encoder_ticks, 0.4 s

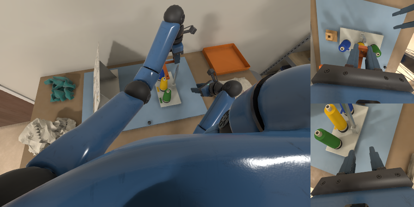R joints 48 -7 133 39 -106 128, 395 -363 172, 59 25 -77, 38 -92 0, 38. L joints -44 60 59 10 -111 134, 531 -263 301, -1 -21 -98, -100 7 0, 21. Torso joints 666. Base. Camera 88 -16 790, 40 -11 -91, -27 -96 0
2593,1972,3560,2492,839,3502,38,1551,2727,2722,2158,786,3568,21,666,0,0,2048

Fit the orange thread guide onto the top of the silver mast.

2593,1972,3560,2492,839,3501,38,1551,2721,2719,2157,794,3567,10,666,0,0,2048
